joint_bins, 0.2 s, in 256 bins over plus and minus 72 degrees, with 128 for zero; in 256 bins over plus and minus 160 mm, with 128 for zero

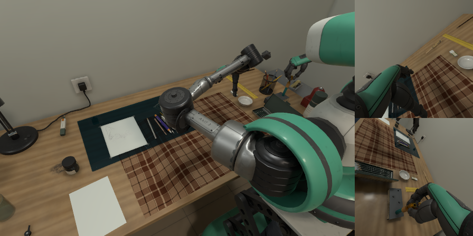R joints -31 103 21 74 145 -63 -82, 480 -497 156, 2 1 -100, 57 82 3, 9, tips 15 35 124, 24 58 125, 6 60 125, -10 43 56, -22 42 51. L joints 90 19 -77 106 48 -97 79, 495 -43 227, 0 0 -100, -100 0 0, 96, tips 15 12 123, 21 -106 124, 4 -106 125, -13 -107 122, -28 -104 102. Torso joints 224. Base. Camera -58 508 738, 64 -35 -68, -47 -88 1

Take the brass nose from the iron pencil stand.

116 135 134 119 138 118 111 0 128 128 128 128 128 128 128 128 128 128 128 128 128 128 128 128 128 128 128 128 128 128 255 128 128 128 128 128 128 128 128 128 128 128 128 128 128 128 128 128 128 128
